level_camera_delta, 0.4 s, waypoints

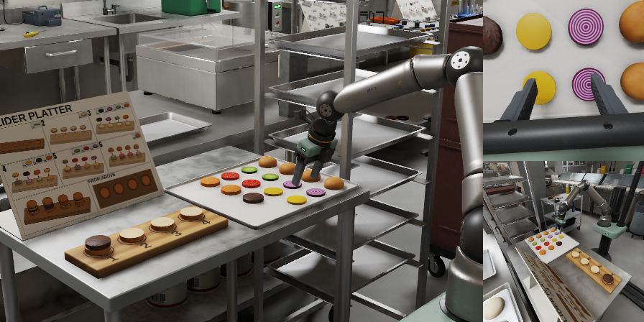R 167 666 1815, -24 94 25, 71 0 70, 66. Camera 725, 0 32 95, 100 0 0

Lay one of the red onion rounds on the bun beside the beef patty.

R530507521500501499500
